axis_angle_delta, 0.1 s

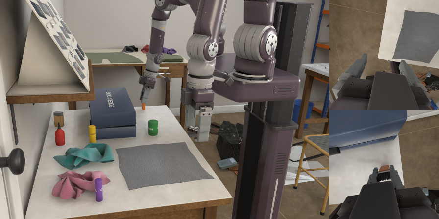R 283 -451 60, 25 0 -97, 0 -100 0, 33. L 270 302 222, 0 0 -100, 1 -100 0, 94. Base. Camera 554 1064 574, -23 -91 -35, -97 23 3

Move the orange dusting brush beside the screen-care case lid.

right position: 0.0 0.0 -0.5; gripper: 2.9
left position: 0.0 0.0 0.0
base: 0.0 0.0 0.0
